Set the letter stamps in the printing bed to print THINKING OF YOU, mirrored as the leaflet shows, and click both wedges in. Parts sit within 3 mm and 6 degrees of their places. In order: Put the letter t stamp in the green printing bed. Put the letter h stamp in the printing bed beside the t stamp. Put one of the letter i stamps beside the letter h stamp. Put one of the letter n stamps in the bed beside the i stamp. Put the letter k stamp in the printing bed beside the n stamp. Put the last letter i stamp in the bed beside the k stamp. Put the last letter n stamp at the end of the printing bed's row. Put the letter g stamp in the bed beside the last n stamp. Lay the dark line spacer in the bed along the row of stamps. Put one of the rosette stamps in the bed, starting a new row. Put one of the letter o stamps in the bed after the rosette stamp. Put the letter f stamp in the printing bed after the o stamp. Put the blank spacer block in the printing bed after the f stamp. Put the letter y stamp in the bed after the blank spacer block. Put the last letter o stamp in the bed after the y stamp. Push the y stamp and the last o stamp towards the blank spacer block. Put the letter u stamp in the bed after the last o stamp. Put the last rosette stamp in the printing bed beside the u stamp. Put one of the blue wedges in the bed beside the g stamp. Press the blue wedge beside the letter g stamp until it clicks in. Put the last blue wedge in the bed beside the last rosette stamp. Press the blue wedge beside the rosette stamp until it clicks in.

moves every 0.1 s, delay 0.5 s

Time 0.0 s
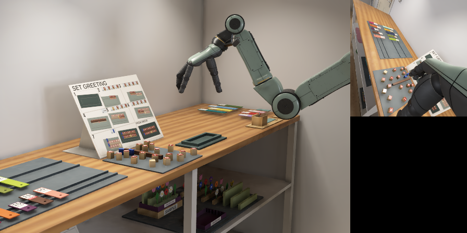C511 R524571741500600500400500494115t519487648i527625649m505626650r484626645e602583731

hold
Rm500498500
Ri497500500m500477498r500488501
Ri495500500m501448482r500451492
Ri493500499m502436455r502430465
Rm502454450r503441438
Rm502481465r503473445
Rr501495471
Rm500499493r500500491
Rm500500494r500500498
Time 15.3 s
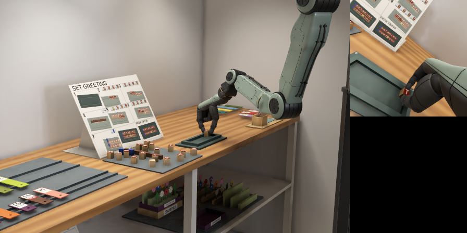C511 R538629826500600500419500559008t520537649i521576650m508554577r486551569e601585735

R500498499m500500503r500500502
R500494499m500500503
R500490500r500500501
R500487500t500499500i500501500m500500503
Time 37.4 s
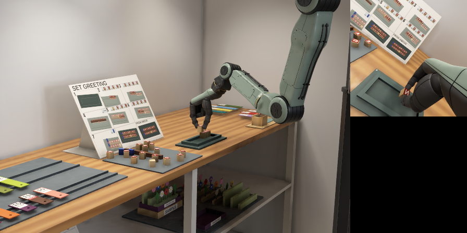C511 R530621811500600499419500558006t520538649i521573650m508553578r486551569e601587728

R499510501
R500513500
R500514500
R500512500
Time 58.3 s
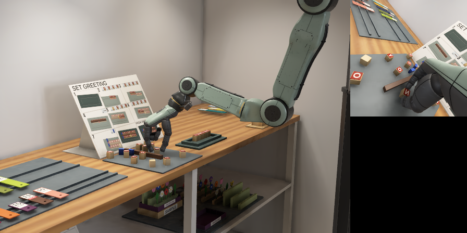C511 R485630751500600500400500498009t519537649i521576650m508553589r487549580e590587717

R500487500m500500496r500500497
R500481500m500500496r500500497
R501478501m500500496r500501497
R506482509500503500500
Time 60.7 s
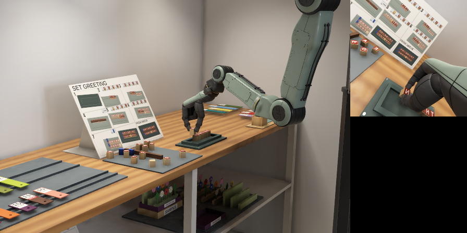C511 R521621800500600500420500559005t520539648i521574650m508553578r487550570e601588722

R500513500
R501511501
R500507502
R500504503t500505499i500496499r500501500
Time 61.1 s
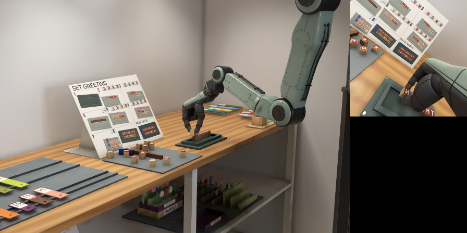C511 R521623800500600500420500560005t520539648i521574650m508553578r487550570e601588722

Rt500502500i500499500
R500501501t500499500i500501500r500499500
Rr500499500
Rt500499500i500501500
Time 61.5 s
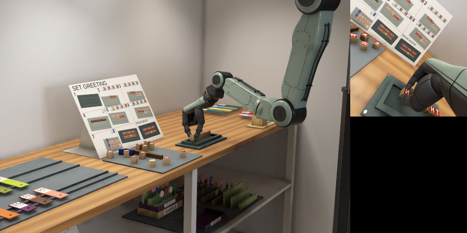C511 R522628800501600500420501560005t520539648i521574650m508553578r487550570e601589721

Rt500499500i500501500
Rt500498500i500502500
hold
Rt500498500m500500502r500499503
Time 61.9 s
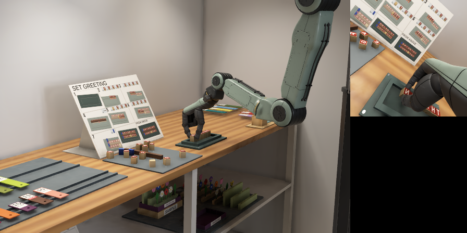C511 R522629801501600500420500560007t520538649i521575650m508553578r487550570e601589721

Rm500501505r500499506
Rt500499500i499501500m500500505r500499507
Rm500500505r500500506
R500496499r500500504
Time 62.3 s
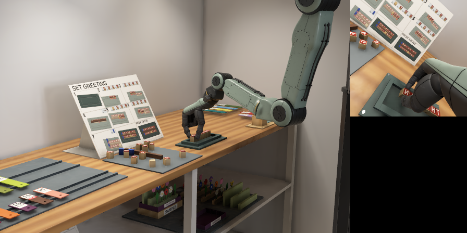C511 R522629801500600500420500560010t519536649i521577650m508553578r487550570e601589721

R500492499t500499500m499500503
R500489500m499500503
R499487500t500498500i500501500r500500501
R496490498501495500500m500500502
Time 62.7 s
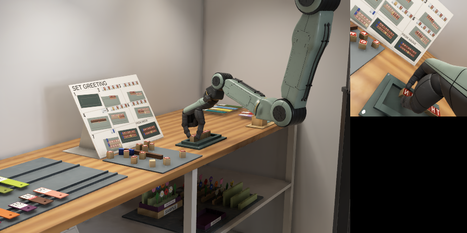C511 R522629801500600500420500560012t519535649i521578650m508553583r487548576e601589721

R492494494501488500500m500500502
R487495490501481500500
R484494488501476499500
R482495487501474499500
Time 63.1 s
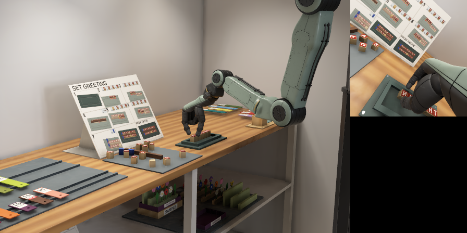C511 R521625801500600500420500560012t519534649i520579650m508553587r487548579e601588721

R481495486501473500500
R481495486501472500500
R481496486501471500500
R481497485501472501500
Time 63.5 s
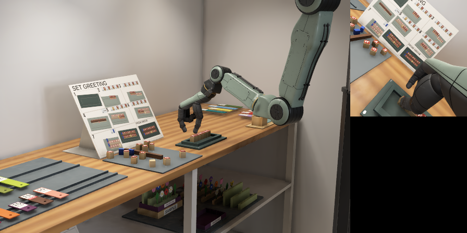C511 R517622798501600502409500541014t519533649i521580650m508553589r487548580e599588724

R481498485501472501500
R481499486501472501500
R481499486501472501500
R481500486501472501500
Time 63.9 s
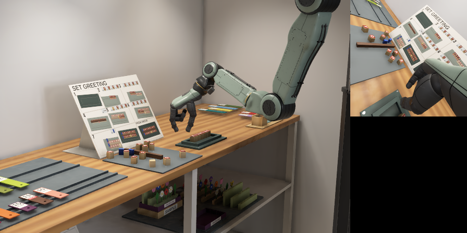C511 R509620792500600505400500500014t519533649i521580650m508553589r487548580e593585730

R482501486500472501500
R482502486500472501500
R482503486501472501500
R481504486501472502500
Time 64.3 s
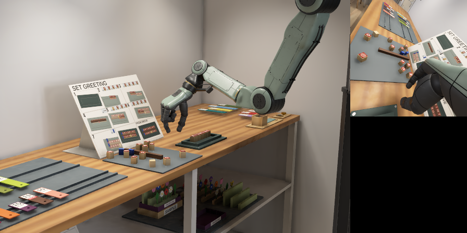C511 R500619786496600507410500457014t519533649i521580650m508553589r487548580e585581737

R482504486500473502500
R483505487500473501500
R484505488501475501500
R487504490500480502500
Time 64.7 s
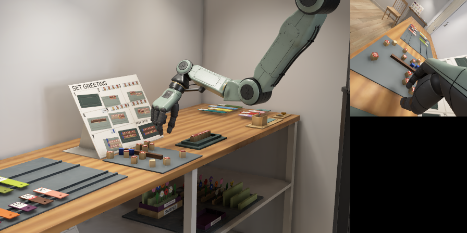C511 R491620780492599506436500423014t519533649i521580650m508553589r487548580e574573743

R491503493500486501500
R496501497500493500500
hold
hold
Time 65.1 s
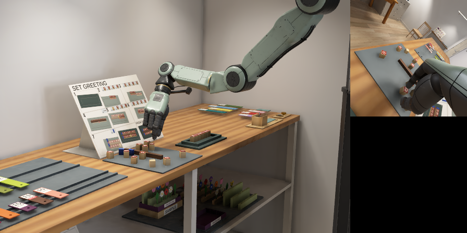C511 R483622774488599503474499403014t519533649i521580650m508553589r487548580e561562749

hold
R500504496
R500507493
R500510494
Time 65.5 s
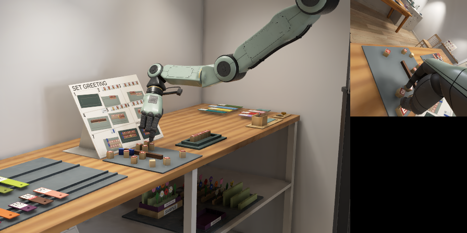C511 R480624771487599500492499400014t519533649i521580650m508553589r487548580e552553751

R500511498
R500510500
R500507501t501502500i500499500
Rt500505500i500495500
Rt500505500
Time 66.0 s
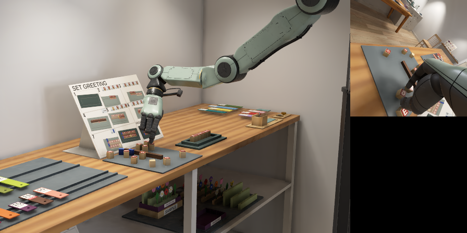C511 R480625770487599500492499400014t519533649i521580650m508553589r487548580e553554750

R500500500t500505500i500495500
Rt500502499
Rt501505498i501494498m500500498r500500497
R500499500t501505498m500500496r500500496
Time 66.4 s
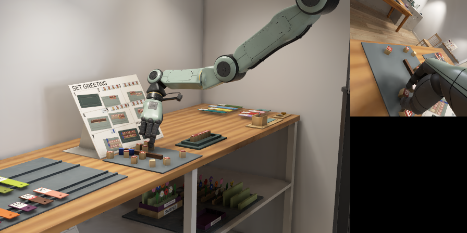C511 R479629769487599500491499400014t519533649i521580650m508553589r487548580e552553750

R500494500t501506499i501494498
R500487500t500506499m500500496r500500497
R500481499m500500496r500500497
R501479500500501500500m500500496r500500497
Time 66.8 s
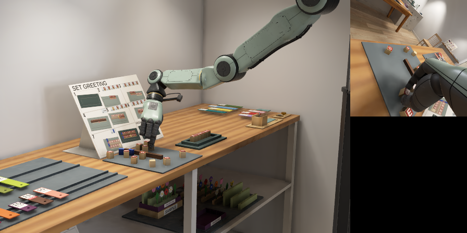C511 R479630769486599500491499400007t519538649i521575650m508553589r487548580e552553750

R504485502500506500500m500500496r500501497
R507493505500511500500
R512496507500518500500t501506499m500500497r500501497
R515495510500524500500
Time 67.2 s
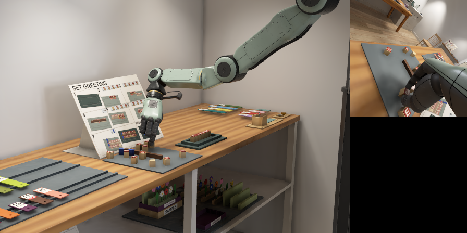C511 R479627769486599500491499400006t520538648i521573649m508553585r487548575e553554750

R517495511499527500500
R517496511499528500500r500501499
R517497512500528500500
R517498512500528500500
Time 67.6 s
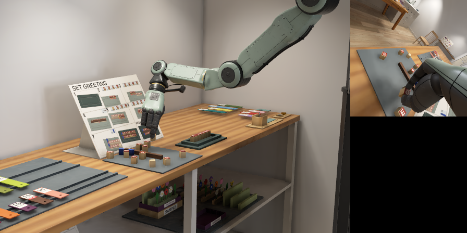C511 R481620770486599502483500402006t519538648i521573650m508553580r487549572e557560748

R517499512500528500500
R518499512501528500500
R518499512501528500500
R517500512500528500500
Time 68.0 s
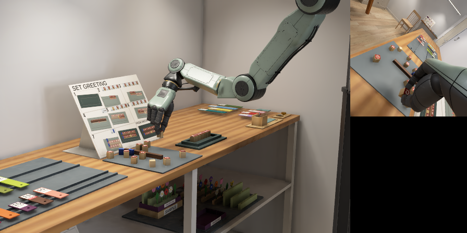C511 R488618775488599507446499416006t519539649i521573650m508553578r487550569e571572743

R517501512500527500500
R517502512501527500500
R517503512501528500500
R517504512501528500500
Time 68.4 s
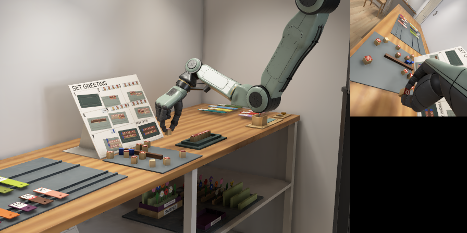C511 R496617781492599511415499447006t519539649i521573650m508553578r487551569e583580736

R516504512501528499500
R516505512501527499500
R516506511501526500500
R515506511501525500500
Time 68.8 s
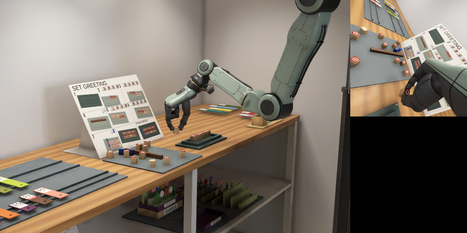C511 R504617786497599513401499487006t519539649i521573650m508553578r487551569e592585728

R512505509500520499500
R509504506500514499500
R504503503501508499500
hold
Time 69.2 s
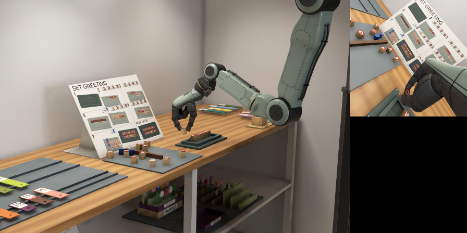C511 R512619791503599513405499530006t519539649i521573650m508553578r487551569e598588721

hold
hold
R501501501500500500500
R501504501500501500500
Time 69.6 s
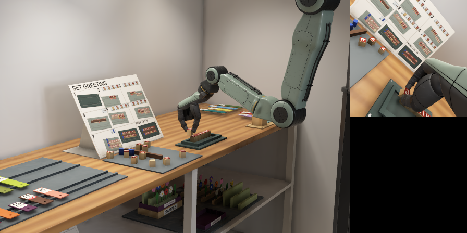C511 R518621795507599511419499558006t519539649i521573650m508553578r487551569e600589718

R500509501
R500513500
R500514500
R501512500
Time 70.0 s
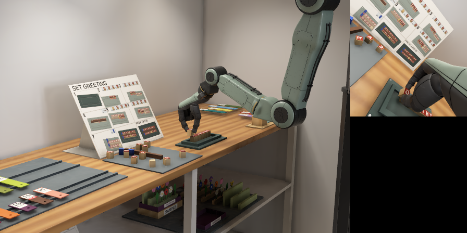C511 R518621795508599512420499560006t519539649i521573650m508553578r487551569e600589718

R500507502
R500503503t501505499i500497500
R500501502t500502500i500499500
R500501501t500499500i500500499
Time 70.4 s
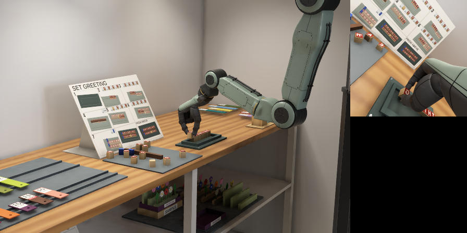C511 R519625796508599512420499561006t519539649i521573650m508553578r487551569e601589717

Ri500500499
Rt500499500i500501500
Rt500499500i500501500
Rt500498500i500502500
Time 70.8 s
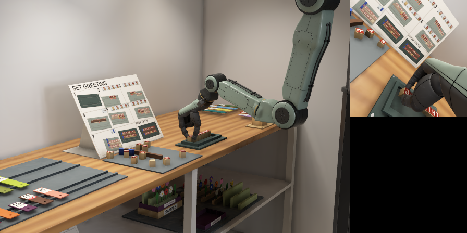C511 R519628797508599512420499561006t520539649i521574650m508553578r487551569e601589717

hold
Rt500498500m500500502r500499502
Rm500498504r500498506
Ri499501501m500497505r500498507
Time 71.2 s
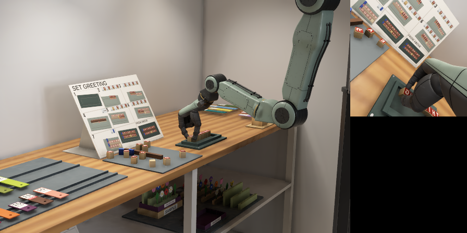C511 R519629797508599512420499561008t519537649i521575649m508553578r487551569e601589717

Rm500498505r500499507
R500497500m500500503r500500505
R500493500m500500503
R499488500m500500503
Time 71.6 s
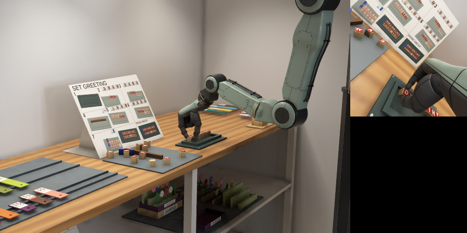C511 R519629797508599512420499561011t519535649i521577649m508553579r487550569e601589717

R499486499500501500500t500501500i500498500
R494489493500506500500m500501502
R487493486499512500500
R480493479499518501500m500501502
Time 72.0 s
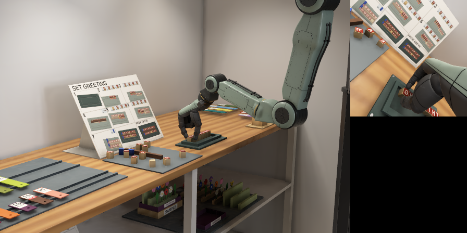C511 R519628797508599512420499561011t519535649i520578651m508550584r487548578e601589717

R476493474498523501500m500501502
R474493472498525502500
R472494471499526502500m500501501
R472496469499527502500
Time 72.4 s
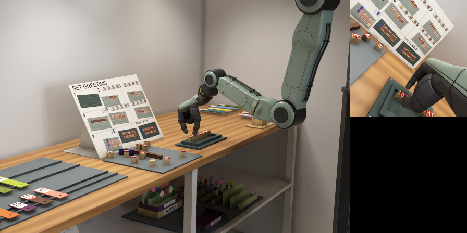C511 R518623796508599511423499564009t519535649i520577651m508550587r487549579e600589717

R470497467499529502500
R469498466499530502500
R469500466499529502500
R470503467499528503500
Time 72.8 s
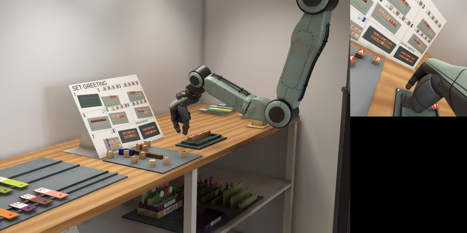C511 R507620785508599506448499585010t519535649i521577651m508552589r487549579e593588716

R472504468499528503500
R474505471500526502500
R476505474500523502500
R478506476500520502500
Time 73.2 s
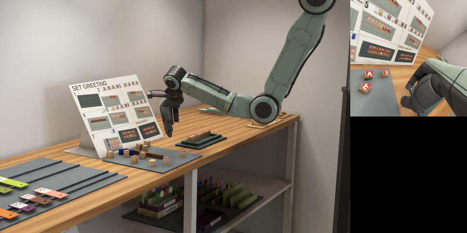C511 R494619771507600502490499599010t519535649i521577651m508552590r487549579e577583715

R482506479500518502500
R485505483500515501500
R490503489499509501500
hold
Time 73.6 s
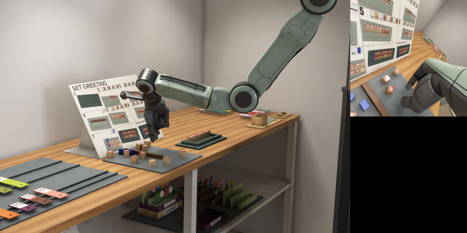C511 R481621757503600500532499595010t519535649i521577651m508552590r487549579e558573712

hold
R501499501500500500500
hold
R500501501
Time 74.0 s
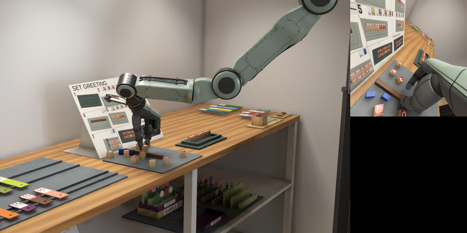C511 R472624747501600501557499582010t519535649i521577651m508552590r487549579e543561710

R502505503
R504508505
R503511504
R501512502
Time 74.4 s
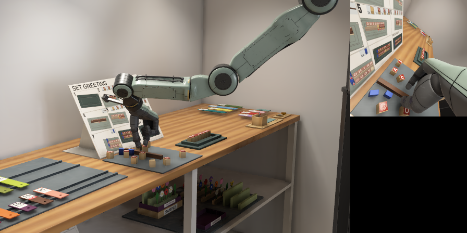C511 R471624747500600500560500580010t519535649i521577651m508552590r487549579e541559710

R500511500
R500510499
R500508499
R500505500t500503500i500496500
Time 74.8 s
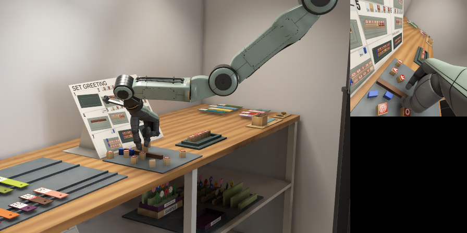C511 R472626748500600500560500580010t519535649i521577651m508552590r487549579e542560711

R500502500t500505500i501493500
Rt500505500
R500500500t500505500
Rt501503499i501495499m500500499
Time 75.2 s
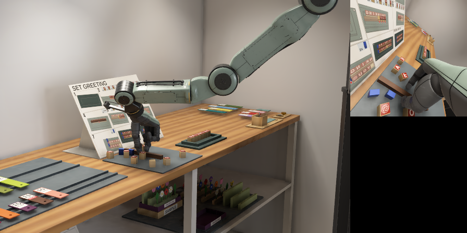C511 R472631748500600500559500580010t519535649i521577651m508552590r487549579e542559711

Rt501507498i502491497m500500497r500500498
R500498500m500499496r500500496
R500493500t500508498m500500496
R500486500i501492498m500500496r500500497
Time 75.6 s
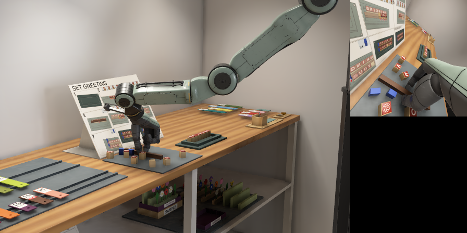C511 R472632748500600500559500580003t519539649i521571651m508552590r487549579e541559711

R500480500t501509497i501491497m500500496r500500497
R503479502500499500500m500500496r500500497
R509485509500493500500t501507498i500492498m500500496r500501497
R517492516500487500500t502508498m500500496r500501497
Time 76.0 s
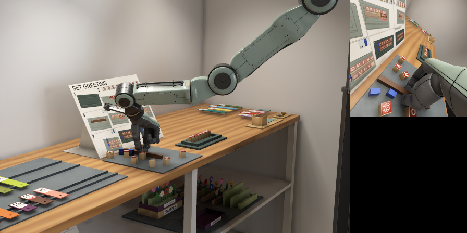C511 R472632748500600500559500580001t520540649i522569650m508552587r487549577e541559711

R522495521500484500500t502509498i501491498m500500496r500501497
R524495523500483500500t501507498i501492497m500501497r500501497
R526495524500482499500t501506499i501494498
R528496526501480500500t501504499i501496498m500501501r500501500
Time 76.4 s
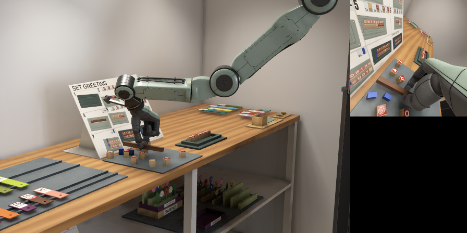C511 R473624748500600500559500581000t519541648i522568650m508552582r487549573e543561711

R531496528501478500500t501504499i501497499m500500503r500500502
R534497531500476500500t501504499m500500504r500499503
R536498534500474500500t501506498i501494498r500499503
R538499535501473500500t501507498i501492498m500500501r500500501
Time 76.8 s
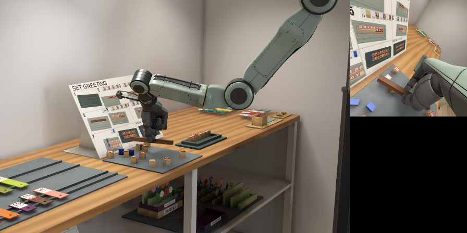C511 R481621757500600500539501592001t520541648i522568651m508553577r487550569e558573713

R537501534501473500500m500500498r500501498
R536502533501474500500t501509498i501491497m500500497
R534503531501476501500m500500497r500501497
R532504530500477501500t501508498i501493497m500501497
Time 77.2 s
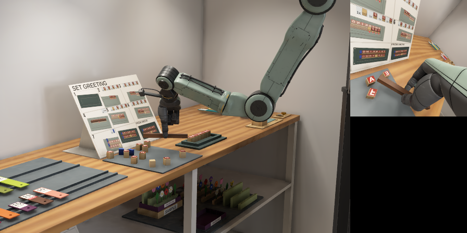C511 R495619769500600499506501600002t520540649i522569650m508553580r487550570e577583714

R531505529500477500500t501507498i501494498m500501499
R530507528501478500500
R529507527501479500500t501508498i501491498
R525506524500482500500t501509498i501490497
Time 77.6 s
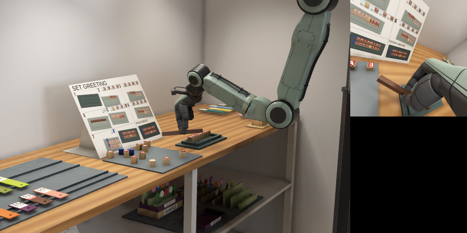C511 R512619784500600500465500594001t520541648i522569651m508553579r487551570e596589715

R520505519500486500500m500500499
R511503510501492500500t501507498i501493498
R503502502t501506498i501495498m500499500
Rt501505499i501496499m500499502r500500501
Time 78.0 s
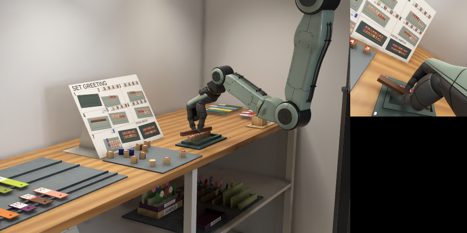C511 R526621796500600500435500576002t520541648i522569650m508554577r487551568e604590716

R500500499t501504499m500499503r500499503
Rt501506498i501494498m500500503
R500502501499501500500
R499505502498501501500t500505499i500495498
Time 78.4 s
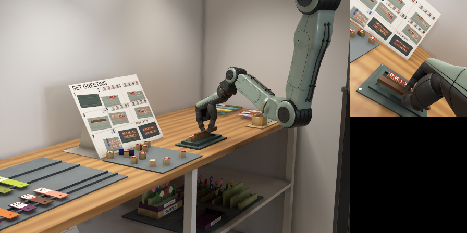C511 R535623804499600500420499560002t520541649i522569650m508554576r487551568e606589719

R499508502497501501500t501507498i501493498
R500510501498500501500t501510497i501490497m500500499r500500498
R500509500m500500497r500501498
R500506500r500501497
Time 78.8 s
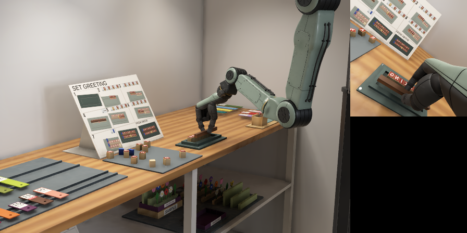C511 R535624804499600501420499560001t520541649i522569651m509553579r487550571e606589719

R501503501t501509498
R501501502
R501500501501500499500
R500500499502500499500t501507498i501493498m500500499
